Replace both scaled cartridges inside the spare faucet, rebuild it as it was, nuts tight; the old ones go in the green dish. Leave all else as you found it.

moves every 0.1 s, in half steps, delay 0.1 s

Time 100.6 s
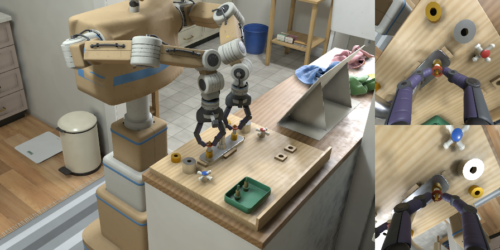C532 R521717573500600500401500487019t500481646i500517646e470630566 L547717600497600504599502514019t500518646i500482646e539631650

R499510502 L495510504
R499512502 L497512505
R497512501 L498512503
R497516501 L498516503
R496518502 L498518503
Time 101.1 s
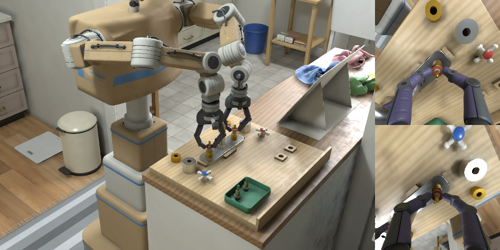C532 R522719572500600500401500487019t500481646i500517646e470632567 L547719601497600504599502514019t500518646i500482646e540632650

R496518502 L498520503
R496516502 L498518503
R497512501
L497506505
hold
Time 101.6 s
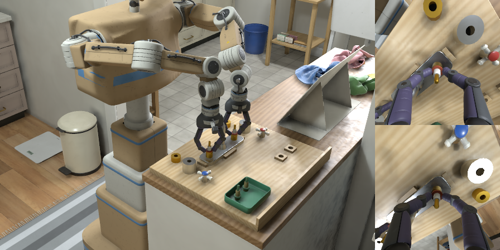C532 R522723572500600500401500487019t500481646i500517646e471634566 L547723601497600504599502514019t500518645i500482646e540635650

R498502503
hold
hold
hold
R496502502t500505498i500494498 Lt500496499i500506498
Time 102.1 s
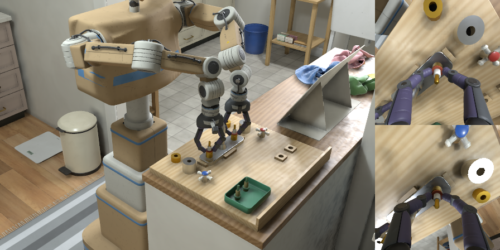C532 R522723573500600500401500487019t500481646i500517646e471634566 L547723601497600504599502514019t500517645i500482646e540635650

R496504502t500499500i500499500 L498504503t500501500i500501500
Rt500498500i500502500 Lt500502500i500498500
R497500501t500496500i500504500 L498502503t500504500i500496500
R497492501t500490500i500512500 L498492503t500510500i500489500
R496478502500498500500t500481500i500521500 L497476505500498500500t500519500i500481500
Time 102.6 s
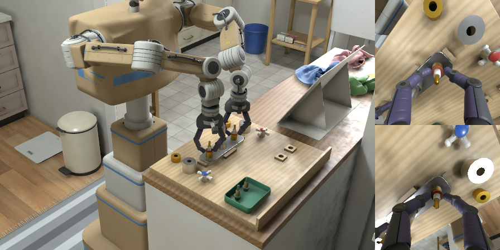C532 R522723572500600500401500487026t500477646i500520647e471634566 L547723601497600504599502514026t500521646i500479646e540635650

R484452502500488500500t500485500i500517500 L496450517500488500500i500484500
R470432502498474499500t500492500 L494434530500476500500
R451442501500458500500e463438476 L491444549499458497500e537446546
R438468502499444502500 L488466564499444497500e544452556
R432488501499438502500 L487488570499438497500e545466559
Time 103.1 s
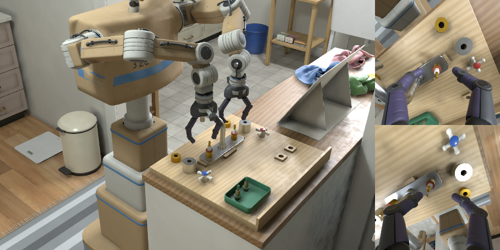C532 R515710572501600500406501465060t500461646i500538647e465624562 L546710607498600502594501535061t500539646i500462646e545626656

R433500499501436503500 L488500572501436498500e541482554
R432510498501436503500 L487510570500436500500e538490552
R433520499502438501500 L488520569498438499500e536500548
R440542501502444501500 L489542563498442499500
R448562499501452503500 L489562553500452500500
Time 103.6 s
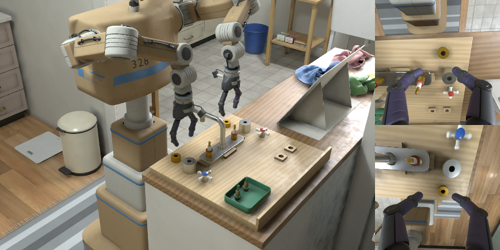C532 R498712572501600500440500420061t500461646i500538647e454618553 L543712625500600500561500580061t500539646i500462646e557622671

R467564499499468502500 L494562534500470500500
R486548500500486500500 L497548515500486500500
R493526503 L497528505
R496512502
hold
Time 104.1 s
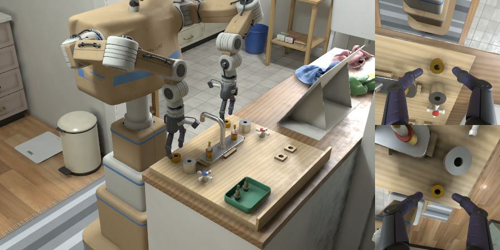C532 R492724572500600500457500410061t500461646i500538647e453625549 L542724631500600500544500590061t500539646i500462646e562631674

L499502502
hold
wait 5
R500500500
hold
hold
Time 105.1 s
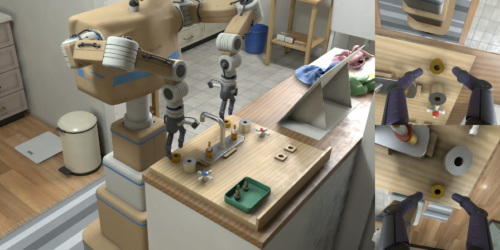C532 R492724572500600500457500410061t500461646i500538647e453625549 L542724631500600500544500590061t500539646i500462646e562631674

R499502502
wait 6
R499514502t500505500i500495500 L499512502t500495500i500505500
R497526501 L499524502
R497530501t500505500i500495500 L499530502t500495500i500505500
R497528501t500505500i500495500 L500528500t500495500i500505500
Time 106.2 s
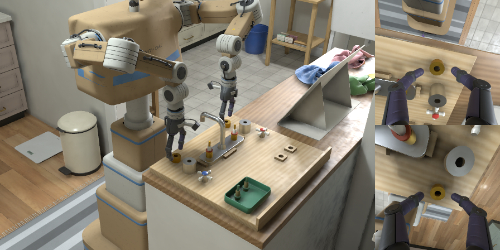C532 R492726572500600500457500410054t500465646i500535647e454627549 L542726631500600500544500590054t500536646i500464647e562632674

R496522502t500505500i500495500 L497520501t500495500i500505500
R499512502t500505500i500495500 L497512501t500495500i500505500
R499506502t500505500i500495500 Lt500495500i500505500
Rt500505500i500495500 L499504502t500495500i500505500
Rt500505500i500495500 Lt500495500i500505500
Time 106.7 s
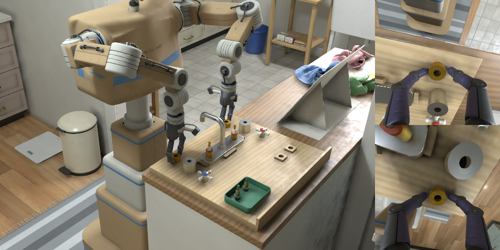C532 R492730572500600500457500410040t500472646i500529647e455630549 L542730631500600500544500590040t500528646i500471647e562635673

Rt500505500i500495500 Lt500496500i500505500
Rt500505500i500495500 Lt500496500i500505500
Rt500504499i500494498 Lt500497499i500506498
Rt500512496i500482494 Lt500489496i500518494
R497500501t500519492i500471488 L499500502t500481493i500529488
R499494502t500522491i500468486 L499494502t500479491i500531486
R499482502t500522491i500468486 L497482501t500478491
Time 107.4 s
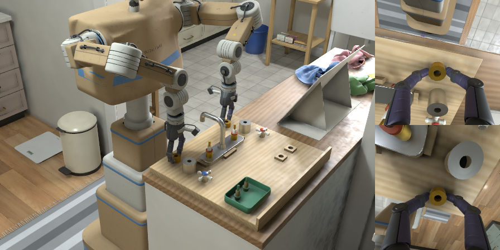C532 R492730571500600500457500410029t500478646i500523646e455630549 L542730631500600500544500590029t500523646i500477646e562636673

R501462503500498500500 L498454496500496500500
R504444501500494500500 L499428490500488500500e489446505
R515432503500488500500 L502420475501472498500e480440494
R528430502500482500500 L504426457500458500500e466438479
R547438502500472500500 L507444447502446501500e463458468
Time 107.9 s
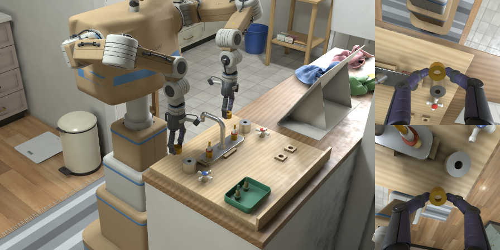C532 R494719572500600500461500408029t500478646i500523646e453622550 L542717628500600500535500594028t500522645i500477646e560626674

R560452504500462500500 L509462443502442501500e463478461
R570468503500456500500 L507480442500440500500e459486456
R574480504500452500500 L508490441498438499500e456494451
R572492504498454499500 L508496441498440499500
R565498503498456499500 L507498442498440499500
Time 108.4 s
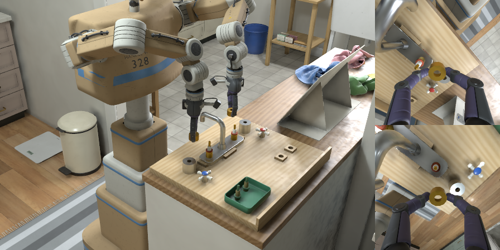C532 R510707572500600500494500400029t500478646i500523646e460616561 L545707613499600501483499599028t500522645i500477646e550620664

R548500501498468499500 L505500453498450499500
R531500501499478497500 L503502463499460497500
R513502502 L502502479499476497500
R503502502 L500500493
R499502502500500500500 L497500501498498499500
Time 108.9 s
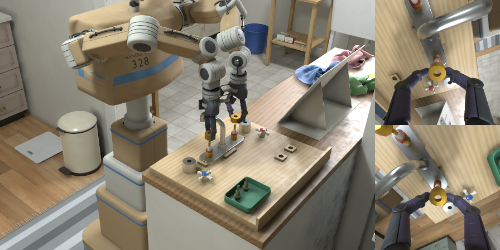C532 R522707572500600500520500402029t500478646i500523646e468618571 L547707601500600501445499584028t500522645i500477646e541625654

L498502503
hold
hold
hold
hold
hold
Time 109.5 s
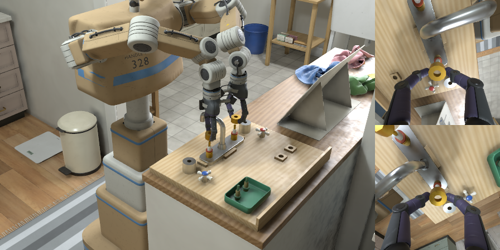C532 R522707572500600500520500402029t500478646i500523646e468618571 L547707601500600500445500583028t500522645i500477646e542625654

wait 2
R495508504 L495508504
R495514504t500529486i500458477 L495516504t500471486i500541478
R495522504t500530485i500456475 L495522504t500470485i500543476
R496528502t500531484i500456474 L498528503t500469485
R496534502 L498536503t500470485i500543475
R497540501 L498540503
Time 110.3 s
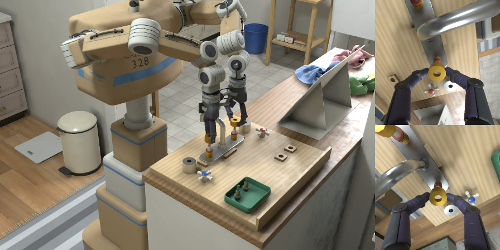C532 R522711573500600500520500402028t500479645i500523646e469620570 L547711601500600500445500583028t500522645i500477646e542628653

R499538502 L498538503
R498534503 L498532503
R497526501 L498524503
R497520501 L498518503
R497514501 L498516503
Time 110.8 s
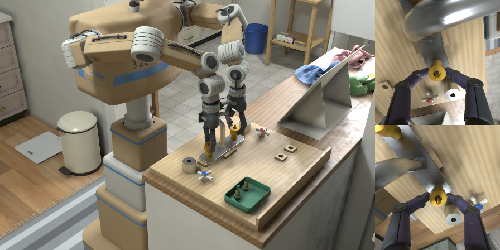C532 R522720573500600500520500402028t500479645i500523646e471626570 L547720601500600500445500583028t500521645i500477646e543633652

R496514502 L498514503
hold
L498504503
R496502502
hold
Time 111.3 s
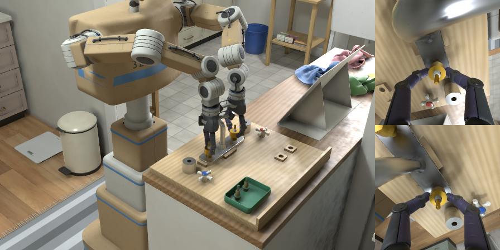C532 R522723573500600500520500402028t500479645i500523646e471628570 L547723601500600500445500583028t500522645i500477646e543635652

hold
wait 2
R496500502500548500500t500529486i500457476 L498502503500548500500t500471487i500542477e491484496
R496500502500596500500t500528487i500458477 L498502503500598500500t500472487i500541478
R497502501500618500500 L496502502500620500500t500473488i500540479
R496502502500620500500t500527488i500459479 L496500502500618500500
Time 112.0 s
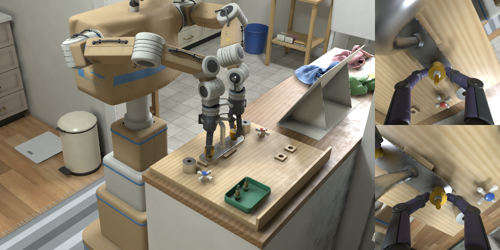C532 R522723573500600500477500403028t500479645i500523646e471630569 L547723601500600500486500599028t500522645i500477646e543633652

R496500502500622500500 L496500502500620500500t500474488i500539480e492490497
R494502501501622498500 L496502502500622500500e495500497
R494502501501620498500t500526488i500461479e501514498 L496502502500620500500e494506494
R493500503500620500500 L496500502501620498500t500474489i500538481e493504493
R495500504500622500500e504502508 L496500502501622498500
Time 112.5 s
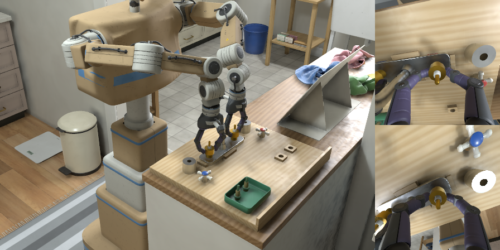C532 R522723572500600500403500476028t500478645i500523646e471635566 L547723601500600500581500559028t500522645i500477646e542630652

R495502504500620500500e503496507 L496502502500620500500e493498496
R495500504500622500500e503494507 L495500504500622500500e497500498
R495500504500622500500e503496507 L495500504500622500500e498504496
R495500504500618500500i500462481e504498505 L495502504500618500500e495502497
R495500504500618500500e503498507 L495502504500618500500e495500497
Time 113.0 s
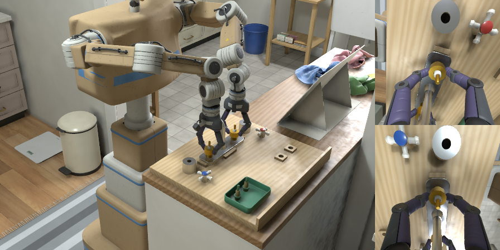C532 R522723572500600500434500575028t500478646i500522646e471636566 L547723601500600500589500455028t500522645i500478646e542630652

R495500504500622500500e504500505 L495500504498622499500e495500497
R495500504500620500500e504498505 L495500504498620499500e497500498
R495500504500618500500e503496507 L497500505500618500500e496504495
R497500505500620500500e502496504 L497500505500620500500
R497500505498622499500e504500505 L498502503500622500500e495502497
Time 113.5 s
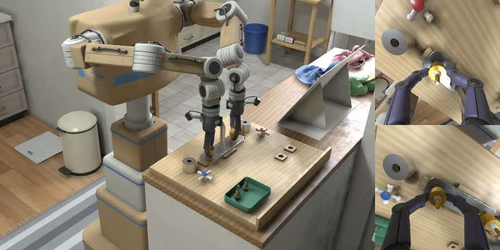C532 R522723572500600500536500593028t500478645i500522646e471636566 L547723601500600500501500400028t500522645i500478646e542630652

R497500505498620499500e502500504 L498500503500620500500e496506495
R497500505501622498500e502498504 L498500503500622500500e497502498
R498500503501618498500e502496504 L497500505498618499500e495498497
R497500505501620498500e503498507 L497500505498620499500e495496497
R497500505500612500500e504500508 L497500505500614500500
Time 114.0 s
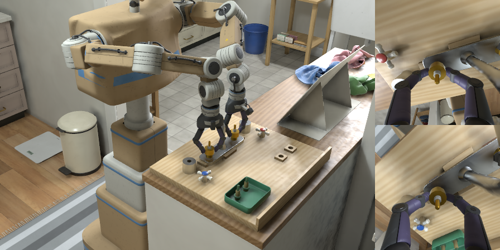C532 R522723572500600500599500511028t500478645i500523646e471636566 L547723601500600500412500452028t500522645i500478646e542630652

R498500503500572500500 L498500503500572500500
R498500503500528500500 L498500503500526500500
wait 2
Rt500520492i500470487 L498502503t500480492i500529487
R498502503t500507498i500489497 Lt500493498i500511497
Rt500499500i500501500 Lt500501500i500499500
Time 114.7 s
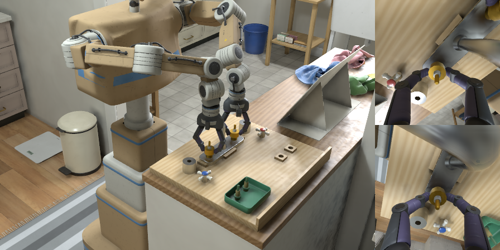C532 R522723572500600500595500468029t500478646i500523646e471636566 L547723601500600500400500494029t500522645i500477646e541629652

Rt500497500i500503500 Lt500503500i500497500
Rt500495500i500504500 Lt500505500i500496500
R496502502500492500500t500494500i500506500 L498502503500492500500t500507500i500495500
R496502502500452500500 L498502503500452500500t500505500
R497502501500408500500i500503500 L499502502500408500500i500498500
R497502501500384500500e503472514 L501502503500384500500
